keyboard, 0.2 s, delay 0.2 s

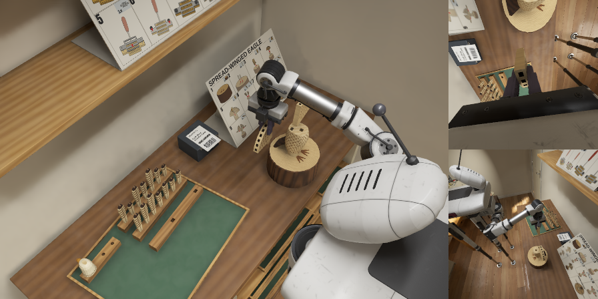R 119 1035 924, 0 100 1, 83 0 -55, 16. Base. Camera 2209, -1 78 63, 100 1 0

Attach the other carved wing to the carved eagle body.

> d30 r12 w18 x16
